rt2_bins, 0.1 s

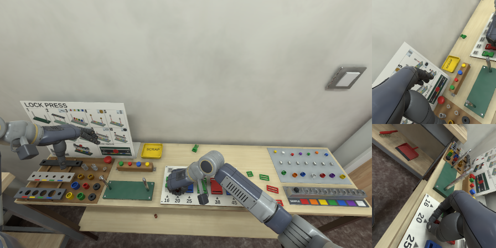R 382 50 826, 0 0 -100, -1 100 0, 0, tips 16 41 124, 17 54 125, 7 43 68, -10 41 60, -21 40 54. L 409 367 1044, 0 0 -100, -87 50 0, 96, tips 15 12 123, 21 -106 124, 4 -106 125, -13 -107 122, -28 -104 102. Base. Camera 116 5 1481, 71 3 -70, 5 -100 0

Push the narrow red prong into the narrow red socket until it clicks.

0 127 128 129 128 128 128 255 128 124 129 128 133 130 128 128 132 128 127 133 128 127 131 128 128 128 128 128 128 0 128 128 128 128 128 128 128 128 128 128 128 128 128 128 128 128 128 128
